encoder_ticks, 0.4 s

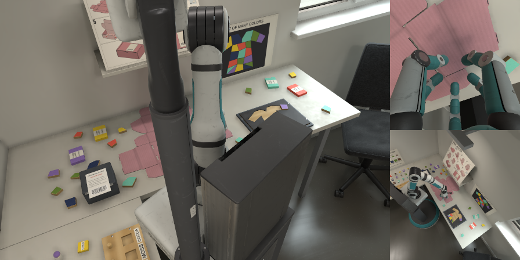R joints 48 13 133 0 34 146, 314 -278 854, 0 0 -100, -97 23 0, 48, tips 0 -32 147, 30 -10 147, 19 26 147, -19 26 147, -30 -9 147. Torso joints 619. Base. Camera -299 351 1688, 55 -48 -68, -69 -72 -6
2589,2199,3561,2048,2431,3708,48,0,-32,147,30,-10,147,19,26,147,-19,26,147,-30,-9,147,619,0,0,2048

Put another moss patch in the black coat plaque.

2532,2205,3551,2047,2435,3728,41,0,-30,147,29,-9,147,18,24,147,-17,23,147,-27,-9,147,619,0,0,2048
